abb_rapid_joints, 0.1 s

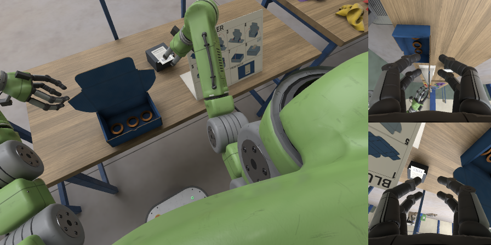R joints 14 -16 84 58 51 -116 -89, 597 -267 1054, 53 9 -84, -43 89 -17, 32, tips 18 -24 146, 18 24 147, -18 24 147, -18 -24 147. L joints 12 32 51 25 97 -148 -120, 625 173 1034, -2 -57 -82, 100 -1 -1, 36, tips 18 26 147, 18 -27 147, -18 -25 147, -18 26 146. Torso joints 725. Base. Camera 89 -30 1552, 40 -22 -89, -48 -88 0
T_ROB_R: MoveAbsJ [13.5,-16.1,83.8,57.7,51.1,-116.4,-88.7], vmax, fine, tool0;
T_ROB_R: g_MoveTo 31.6;
T_ROB_R: Set_thumb [18.4,-23.7,146.4];
T_ROB_R: Set_index [18.4,23.9,146.9];
T_ROB_R: Set_middle [-18.4,23.9,146.7];
T_ROB_R: Set_ring [-18.4,-23.7,146.8];
T_ROB_L: MoveAbsJ [12.3,31.5,51.0,25.3,96.9,-147.5,-119.9], vmax, fine, tool0;
T_ROB_L: g_MoveTo 36.2;
T_ROB_L: Set_thumb [18.2,25.7,146.6];
T_ROB_L: Set_index [18.4,-26.6,146.5];
T_ROB_L: Set_middle [-18.4,-25.4,146.8];
T_ROB_L: Set_ring [-18.4,26.3,146.4];
Set_torso [725.0];
Set_base [0.0,0.0,0.0];

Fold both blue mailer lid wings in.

T_ROB_R: MoveAbsJ [13.2,-8.8,85.0,45.3,58.9,-121.2,-64.3], vmax, fine, tool0;
T_ROB_R: g_MoveTo 32.0;
T_ROB_R: Set_thumb [18.4,-23.8,146.4];
T_ROB_R: Set_index [18.4,24.2,146.9];
T_ROB_R: Set_middle [-18.4,23.5,146.8];
T_ROB_L: MoveAbsJ [12.3,31.8,50.6,25.3,96.8,-147.3,-120.1], vmax, fine, tool0;
T_ROB_L: g_MoveTo 28.1;
T_ROB_L: Set_thumb [18.2,23.7,146.6];
T_ROB_L: Set_index [18.4,-24.6,146.5];
T_ROB_L: Set_middle [-18.4,-24.4,146.8];
T_ROB_L: Set_ring [-18.4,24.3,146.4];
Set_torso [725.8];
